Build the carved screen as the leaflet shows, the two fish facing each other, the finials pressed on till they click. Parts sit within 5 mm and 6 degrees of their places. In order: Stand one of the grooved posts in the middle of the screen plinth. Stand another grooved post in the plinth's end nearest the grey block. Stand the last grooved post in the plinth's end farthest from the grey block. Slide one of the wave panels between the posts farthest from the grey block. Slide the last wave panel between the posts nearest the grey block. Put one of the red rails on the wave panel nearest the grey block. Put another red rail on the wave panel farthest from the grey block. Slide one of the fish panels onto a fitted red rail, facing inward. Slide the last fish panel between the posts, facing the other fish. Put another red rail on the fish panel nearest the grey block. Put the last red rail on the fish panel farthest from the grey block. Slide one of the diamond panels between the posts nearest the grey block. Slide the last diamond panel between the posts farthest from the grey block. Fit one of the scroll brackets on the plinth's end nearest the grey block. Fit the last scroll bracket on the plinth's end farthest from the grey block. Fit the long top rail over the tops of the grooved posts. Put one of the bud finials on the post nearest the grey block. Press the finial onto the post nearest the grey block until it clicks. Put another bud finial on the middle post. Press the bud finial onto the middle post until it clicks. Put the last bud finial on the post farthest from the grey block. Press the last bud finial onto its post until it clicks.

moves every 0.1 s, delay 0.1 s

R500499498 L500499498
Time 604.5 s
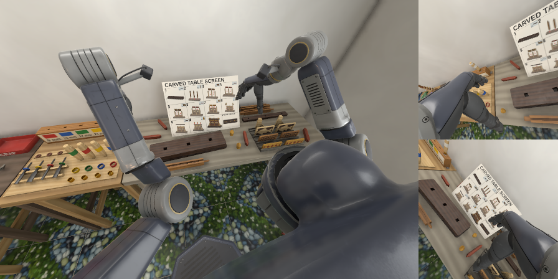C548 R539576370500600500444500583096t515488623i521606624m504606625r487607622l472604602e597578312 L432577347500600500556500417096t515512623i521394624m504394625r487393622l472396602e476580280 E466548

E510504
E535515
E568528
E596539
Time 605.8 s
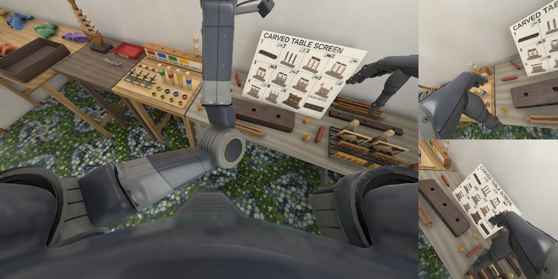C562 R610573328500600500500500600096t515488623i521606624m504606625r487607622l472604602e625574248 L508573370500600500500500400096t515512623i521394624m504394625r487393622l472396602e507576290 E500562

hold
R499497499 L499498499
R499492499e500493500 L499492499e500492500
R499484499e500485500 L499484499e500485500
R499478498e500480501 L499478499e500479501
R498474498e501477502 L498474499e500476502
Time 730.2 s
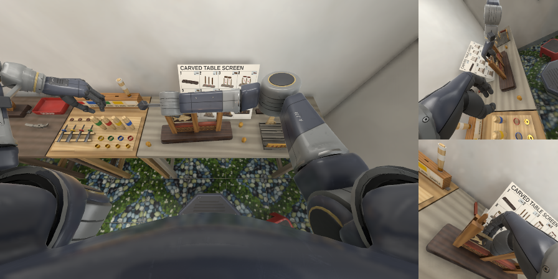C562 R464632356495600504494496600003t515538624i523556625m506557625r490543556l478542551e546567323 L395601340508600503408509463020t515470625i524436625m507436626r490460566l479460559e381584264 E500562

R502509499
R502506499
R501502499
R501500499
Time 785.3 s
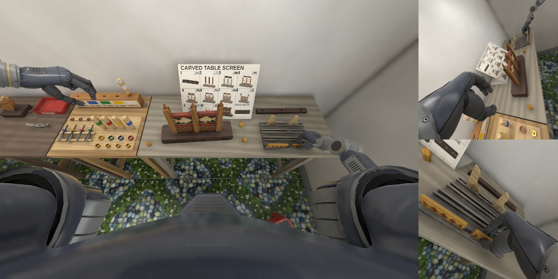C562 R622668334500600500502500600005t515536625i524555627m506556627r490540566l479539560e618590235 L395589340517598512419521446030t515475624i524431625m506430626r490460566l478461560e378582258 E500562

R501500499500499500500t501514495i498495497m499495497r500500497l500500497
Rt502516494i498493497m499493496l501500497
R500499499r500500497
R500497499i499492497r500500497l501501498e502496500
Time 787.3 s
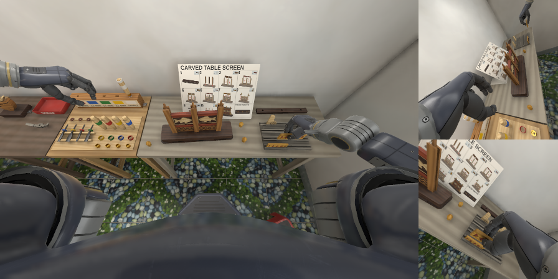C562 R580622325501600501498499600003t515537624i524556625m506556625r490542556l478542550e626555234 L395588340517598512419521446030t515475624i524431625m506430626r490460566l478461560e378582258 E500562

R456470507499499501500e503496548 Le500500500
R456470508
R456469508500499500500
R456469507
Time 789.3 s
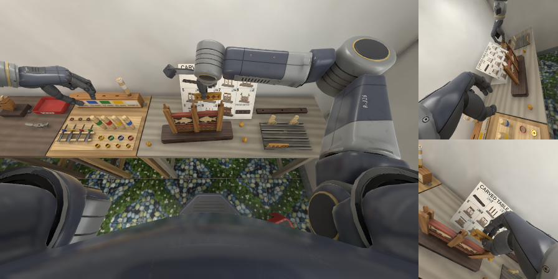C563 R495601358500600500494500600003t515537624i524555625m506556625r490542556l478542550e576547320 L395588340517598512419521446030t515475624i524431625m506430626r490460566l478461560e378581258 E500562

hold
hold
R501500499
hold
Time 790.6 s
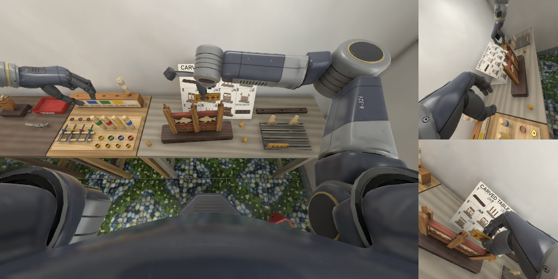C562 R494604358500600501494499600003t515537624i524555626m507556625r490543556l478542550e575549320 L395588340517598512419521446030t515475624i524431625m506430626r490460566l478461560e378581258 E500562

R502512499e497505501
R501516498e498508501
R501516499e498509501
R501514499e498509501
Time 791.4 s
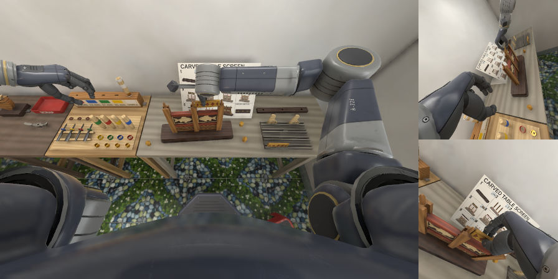C562 R494612359500600503495497600003t515537624i524555626m507556625r490543556l478542550e574552321 L395587340517598512419521446030t515475624i524431625m506430626r490460566l478461560e378581258 E500562

hold
hold
hold
R501509499
R501518499t503514495i497491496
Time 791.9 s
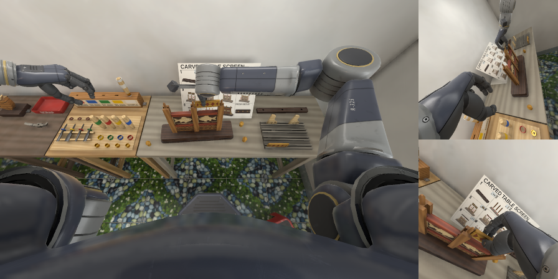C562 R494613359500600503495497600003t515537624i524555626m507556625r490543556l478542550e574552321 L395587340517598512419521446030t515475624i524431625m506430626r490460566l478461560e378581258 E500562

R501517498
R501512499
R502508499
R502505499
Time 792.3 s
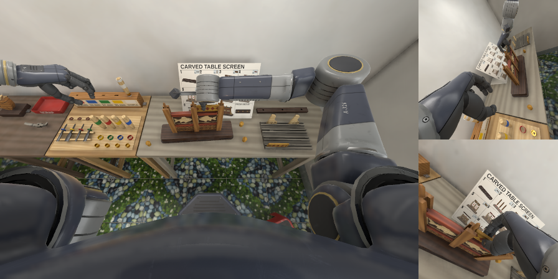C562 R494620359500600503495497600003t515537624i523555625m507555625r490543556l478542550e574556321 L395587340517598512419521446030t515475624i524431625m506430626r490460566l478461560e378581258 E500562

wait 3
Rt502511497i499494498m499495498 L501499499
Rt501504499i500498499m500498499
Rt500499500i500501500m500501500
Rt500498500i500502500m500502500
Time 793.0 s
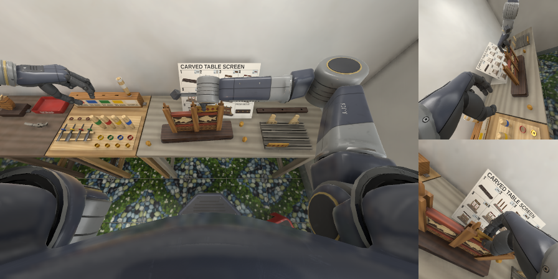C562 R495621359500600503495497600005t515536624i523556625m506556625r490543556l478542550e574557321 L395587340517598512419521446030t515475624i524431625m506430626r490460566l478461560e378581258 E500562

Rt500497500i500503500m500503500
Rt500496500i500504500m500504500
Rt500495500i500506500m500507500r500498503l500498504
Ri500505500r500497504l500499503
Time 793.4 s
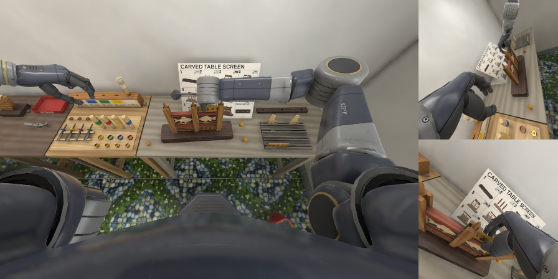C562 R495621359500600503495497600015t515531624i523561625m506561625r490543557l478541551e574557321 L395587340517598512419521446030t515475624i524431625m506430626r490460566l478461560e378581258 E500562

Rm500503500r500498507l501498505
Rl501499502
Rr500499503l500500502
Rr500500502l500500502
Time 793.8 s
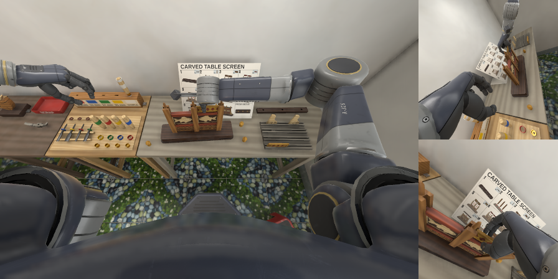C562 R495621359500600503495497600019t515530624i523564625m506564625r490540563l478540556e574557321 L395587340517598512419521446030t515475624i524431625m506430626r490460566l478461560e378581258 E500562

R501496499i501500500r500500502
R501481499r500500502e500487500 Le500500500
R502466498l500500502e502479499
R504462497e504480498
R508468494t500501500l501500502e506485497
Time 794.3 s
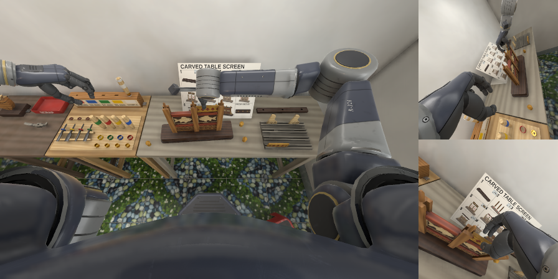C562 R495613359500600503495497600019t515530624i524564625m506564625r490540566l478540558e574552321 L395587340517598512419521446030t515475624i524431625m506430626r490460566l478461560e378580258 E500562

R519483488t500505499i499498499m500497499l501500500e519490493
R531498481t500502500i500498500m500498500l501500500e528498489
R538506477499501500500t500504499i500498500m500498499e535501485
R541508475t501509497i499496499m500496498r500500498l500500498e538502481
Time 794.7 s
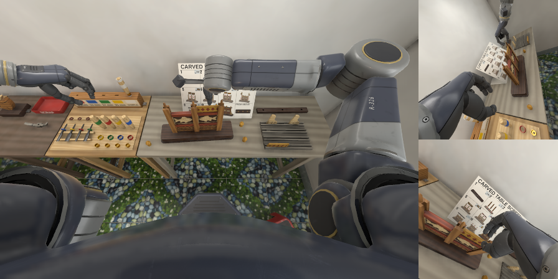C562 R504606353500600503495497600015t515532624i524562625m506562625r490540566l479540559e587548316 L395587340517598512419521446030t515475624i524431625m506430626r490460566l478461560e378581258 E500562

R543509474t500499500i500500501m500500501r500501500l500499500e538504477
R543510473499501500500i500501500m500501501r500500501e539503473
R543512474e538503469
R544514475t500498501l500500501e539504463
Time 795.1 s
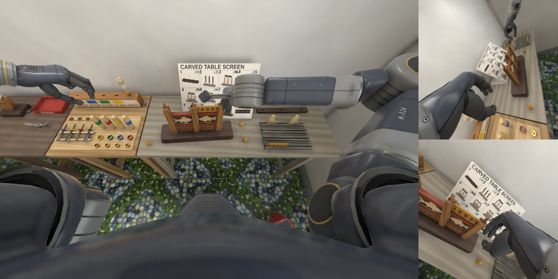C562 R520609343500600502496498600012t515534623i524561625m506561625r490540566l479539559e600549307 L395587340517598512419521446030t515475624i524431625m506430626r490460566l478461560e378581258 E500562

R544516479500501500500e538504459
R543518482e534505456
R542521486499501500500e529505455
R542524490e524506454
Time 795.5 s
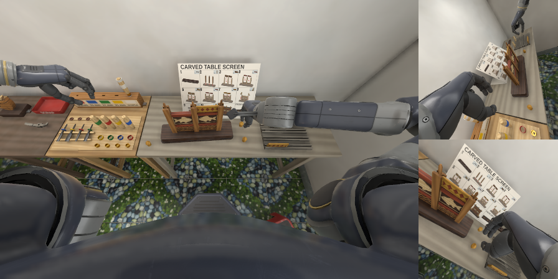C562 R541618333500600502498498600015t515532624i524562625m506562625r490540566l479539560e619551284 L395587340517598512419521446030t515475624i524431625m506430626r490460566l478461560e378581258 E500562

R541526494500501500500e520507455
R541528497500501500500e515508458
R541530500e511508463
R540532502500501500500e507507471
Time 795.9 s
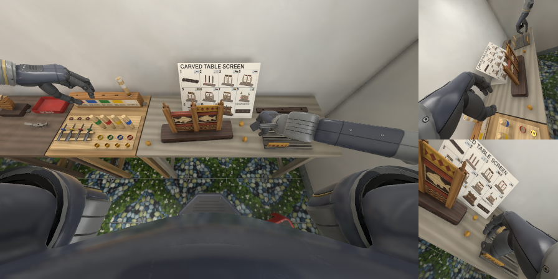C562 R557628331500600501499499600015t515532624i524562625m506562625r490540566l479539560e625553270 L395587340517598512419521446030t515475624i524431625m506430626r490460566l478461560e378580258 E500562

R540533504
R540533504500501500500
R540533504
R538532504500501500500
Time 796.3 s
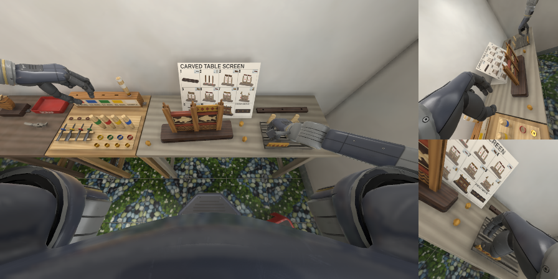C562 R576644333500600501500499600015t515532624i524562625m506562625r490540566l479539560e627558256 L395587340517598512419521446030t515475624i524431625m506430626r490460566l478461560e378580259 E500562

R532525503
R523518502500501500500
R512509500e500500501
hold
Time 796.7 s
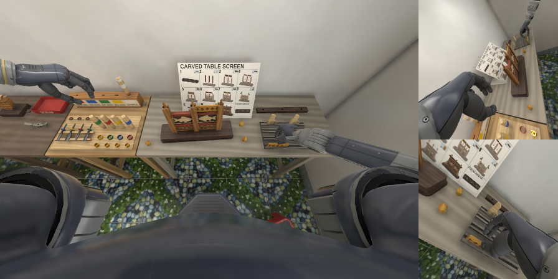C562 R589654335500600500501500600015t515532624i524562625m506562625r490540566l479539560e627560255 L395587340517598512419521446030t515475624i524431625m506430626r490460566l478461560e377580259 E500562

hold
hold
hold
hold
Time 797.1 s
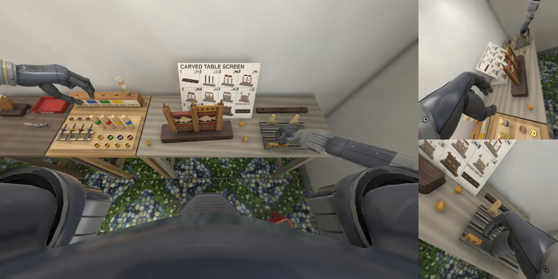C562 R589655335500600500501500600015t515532624i524562625m506562625r490540566l479539560e627560255 L395587340517598512419521446030t515475624i524431625m506430626r490460566l478461560e378581258 E500562

hold
R499500500
hold
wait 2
R500509498
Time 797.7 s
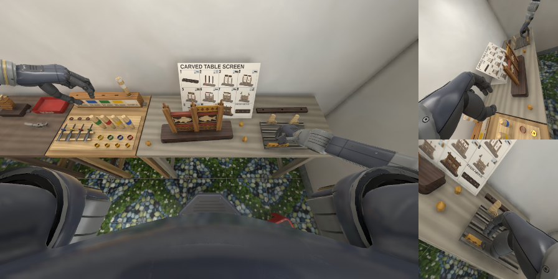C562 R589655335500600500501500600015t515532624i524562625m506562625r490540566l479539560e627560255 L395587340517598512419521446030t515475624i524431625m506430626r490460566l478461560e378580258 E500562

R500520498
R500523499
R500519499t500504500i500498500m500496500
R500514499t500505500i500497500m500495500
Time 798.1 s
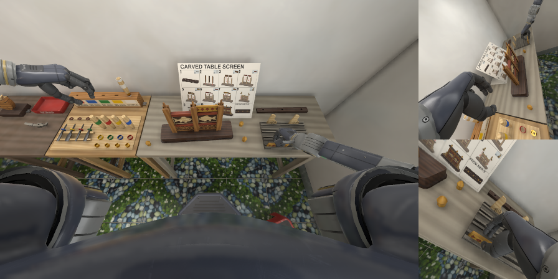C562 R588663335500600500501500600013t515533624i524561625m506561625r490540566l479539560e626569254 L395587340517598512419521446030t515475624i524431625m506430626r490460566l478461560e377580258 E500562

R500510499t500505500i500497501m500495500
Rt500505500i500497500m500495500
Rt499500500i500495500m500499500
Rt500499500i500495500
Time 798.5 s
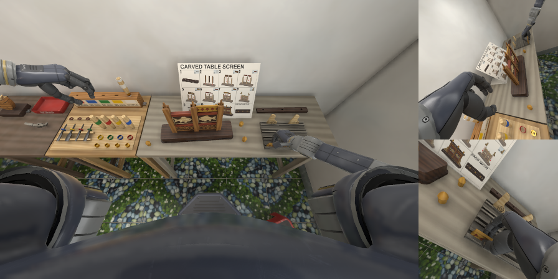C562 R588666335500600500501500600006t515536625i524557625m507557626r490540566l479539560e626571254 L395587340517598512419521446030t515475624i524431625m506430626r490460566l478461560e378580258 E500562

Rt500503499i500500499m500498499
Rt501510498i499499499m500496499r500501499l500500499
Rt501515495i499497498m499494497r500500497l501500497
R501498499t501516494i499493498m499492496
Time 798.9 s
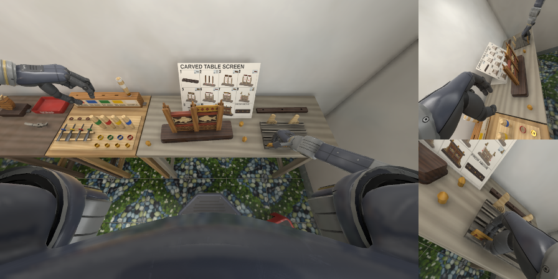C562 R589666334500600500501500600004t515538625i523557625m507557626r490540566l479539559e626571254 L395587340517598512419521446030t515475624i524431625m506430626r490460566l478461560e378580258 E500562

R501489497m499491496r500500497l501501497
R500478493r500500497l501500497
R501473482r500500497l500500498e505473486
R500472471r500500497l500500498e503473477
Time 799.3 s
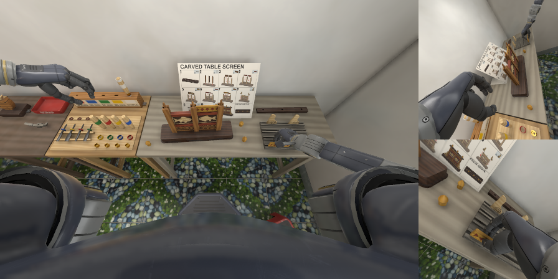C562 R589658331500600500501500600003t515538624i524556625m506556626r490540561l479539555e627564250 L395587340517598512419521446030t515475624i524431625m506430626r490460566l478461560e377580258 E500562

R491472472
R481472479500499500500r500501497l500501498
R475471486
R471471490
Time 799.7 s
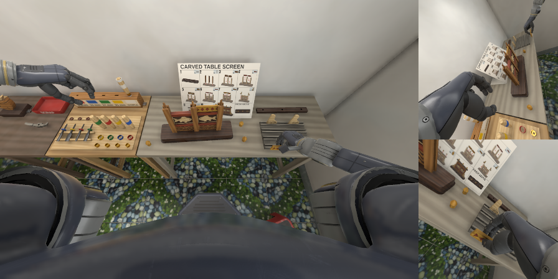C562 R583648322500600501501499600003t515538624i524556625m506556626r491540558l479540553e627558244 L395587340517598512419521446030t515475624i524431625m506430626r490460566l478461560e377581259 E500562

R466470495500499500500t502514495r499501499l500501499
R462470500e501495527
R459470504
R457470506499499500500t501514495r500501499l500501499
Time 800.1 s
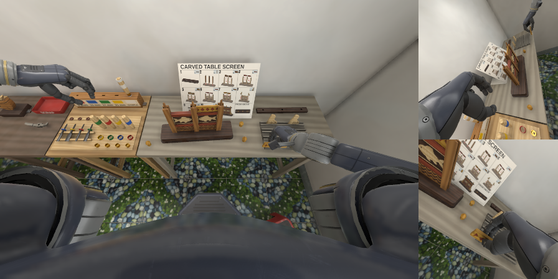C562 R566633322500600501500499600003t515538624i524556625m506556626r490541557l478541552e628556253 L395587340517598512419521446030t515475624i524431625m506430626r490460566l478461560e378581259 E500562

R456470507
R456469507500499500500e487499559
R456469506e480495561 Le500501500
R457469506e474493561 Le500501500
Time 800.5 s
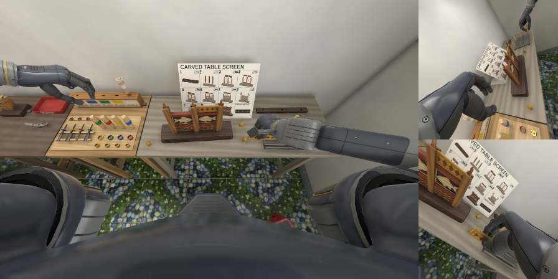C562 R549621324500600500499500600003t515538624i524556625m506556626r490542556l478542551e625556271 L395587340517598512419521446030t515475624i524431625m506430626r490460566l478461560e378581258 E500562

R457470507500499500500e468492558 Le500500502
R457470507e462488554
R457469507500499500500e460486548
R457469507e456485542
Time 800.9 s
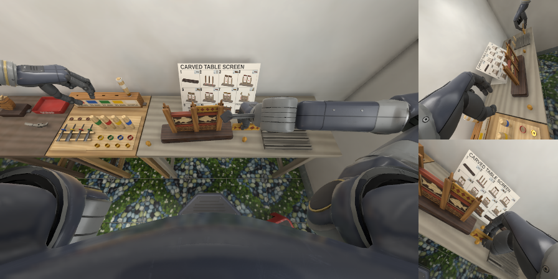C562 R527606328500600500498500600003t515538624i524556625m506556626r490542556l478542551e607550301 L395587340517598512419521446030t515475624i524431625m506430626r490460566l478461560e378581258 E500562

R456469506500499500500e455486537
R456469506e454485531
R457472507e455482524
R458475508500499500500
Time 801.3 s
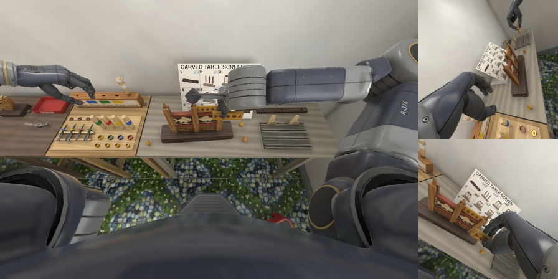C562 R510595331501600500497500600003t515538624i524556625m506556626r490542556l478542551e592545312 L395587340517598512419521446030t515475624i524431625m506430626r490460566l478461560e378581258 E500562

R459480511
R460486513501499501500
R461494516501499501500e463498510
R462501519e465500508
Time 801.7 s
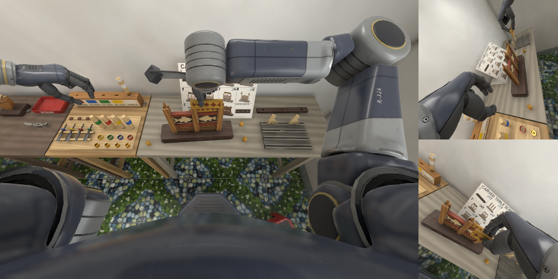C562 R492587337500600500495500600003t515538624i524556625m506556626r490542556l478542551e573540320 L395587340517598512419521446030t515475624i524431625m506430626r490460566l478461560e378581258 E500562

R463509522e464504506
R464515524501499500500e465509505
R465521526e467514504
R467525527500499501500e469518503
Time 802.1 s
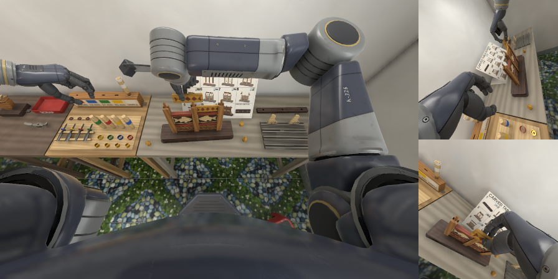C562 R473593348501600500494500600003t515538624i524556625m506556626r490542556l478542551e553543323 L395587340517598512419521446030t515475624i524431625m506430626r490460566l478461560e378581258 E500562

R474522523e474515501
R482516516
R492508508
Ri498493497r500501499
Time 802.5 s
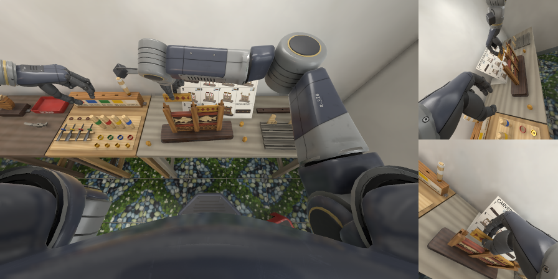C562 R464600356500600499494501600003t515538624i524556625m506556626r490542556l478542551e546547323 L395587340517598512419521446030t515475624i524431625m506430626r490460566l478461560e378581258 E500562

hold
R502500499501500500500
hold
hold
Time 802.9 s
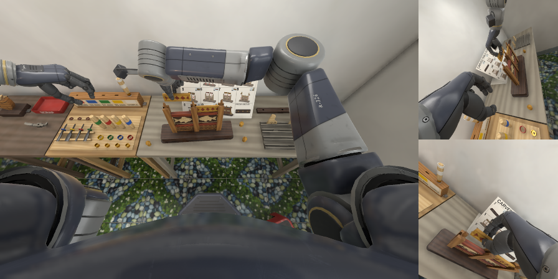C562 R464600356500600500494500600003t515538624i523556625m506556626r490543556l478542551e545548323 L395587340517598512419521446030t515475624i524431625m506430626r490460566l478461560e378581258 E500562

R501502499501499500500
R501505499502498500500
R501507499502498500500t500513496m500491496
R501509499502498500500
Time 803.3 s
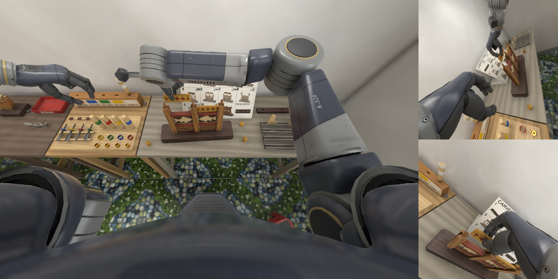C562 R464602356501600502492498600003t515538624i523556625m506556626r490543556l478542551e545548323 L395587340517598512419521446030t515475624i524431625m506430626r490460566l478461560e378581258 E500562

R501512499
R501515499
R501516499
R501514499e498505500
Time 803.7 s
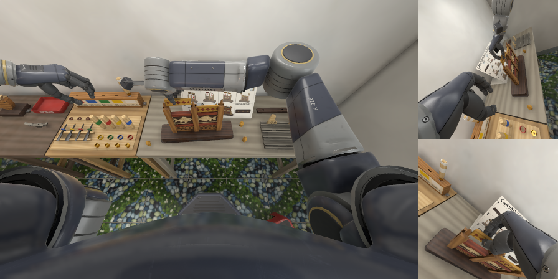C562 R464608357501600503491497600003t515537625i523556625m507555626r490543556l478542551e545551323 L395587340517598512419521446030t515475624i524431625m506430626r490460566l478461560e378581258 E500562

R501510499
R501506499
hold
hold
